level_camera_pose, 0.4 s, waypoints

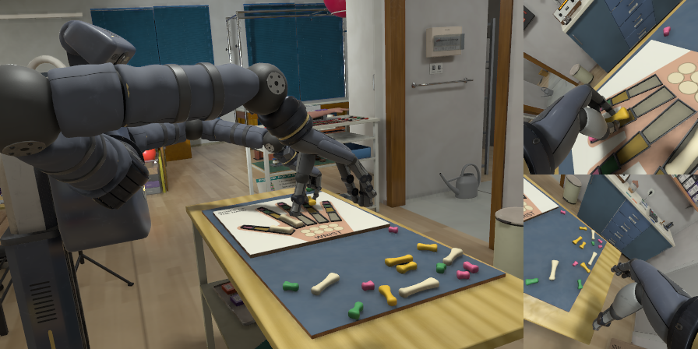R 93 212 665, 0 100 0, 94 0 34, 96, tips 15 -12 123, 21 106 124, 4 106 125, -13 107 122, -28 104 102. L 130 396 1317, 0 100 -1, -98 0 -18, 4, tips 15 -32 124, 16 -57 125, 6 -45 63, -10 -42 56, -22 -41 51. Base. Camera 463, -2 23 97, 100 8 0
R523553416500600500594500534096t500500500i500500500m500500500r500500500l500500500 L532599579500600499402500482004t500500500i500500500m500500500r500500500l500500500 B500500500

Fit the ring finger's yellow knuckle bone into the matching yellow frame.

L533600579500600500402500482000t501489496i502511496r501501501
